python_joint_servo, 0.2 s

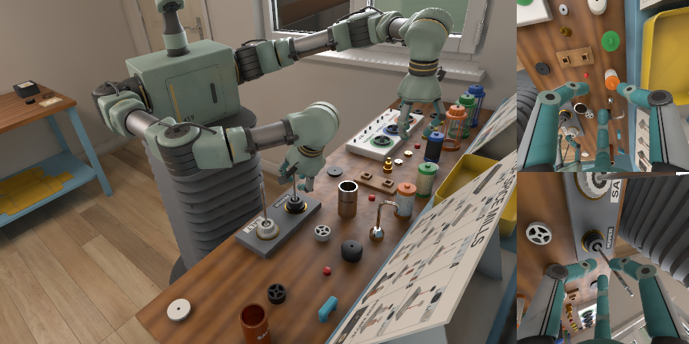R joints 89 -4 -85 65 -108 122 43, 430 107 145, -46 8 -89, -86 22 46, 22, tips 0 -19 147, 17 9 147, -16 9 147. L joints 109 48 -100 75 -121 121 20, 557 379 236, 0 0 -100, 81 59 0, 47, tips 0 32 147, 27 -16 147, -28 -16 147. Torso joints 324. Base. Camera 1023 -326 680, -73 39 -56, 54 84 -11
right.servo_j([1.545, -0.067, -1.488, 1.131, -1.887, 2.126, 0.758])
right.gripper.move(0.022)
right.move_thumb(0.000, -0.019, 0.147)
right.move_index(0.017, 0.009, 0.147)
right.move_middle(-0.016, 0.009, 0.147)
left.servo_j([1.910, 0.844, -1.743, 1.305, -2.107, 2.116, 0.356])
left.gripper.move(0.047)
left.move_thumb(0.000, 0.032, 0.147)
left.move_index(0.027, -0.016, 0.147)
left.move_middle(-0.028, -0.016, 0.147)
torso.move(0.324)
base.move(0.000, 0.000, 0.000)

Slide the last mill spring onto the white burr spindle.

right.servo_j([1.612, 0.029, -1.482, 1.160, -1.913, 2.197, 0.664])
right.move_index(0.017, 0.010, 0.147)
left.servo_j([1.899, 0.843, -1.722, 1.304, -2.127, 2.132, 0.349])
left.gripper.move(0.048)
left.move_thumb(0.000, 0.031, 0.147)
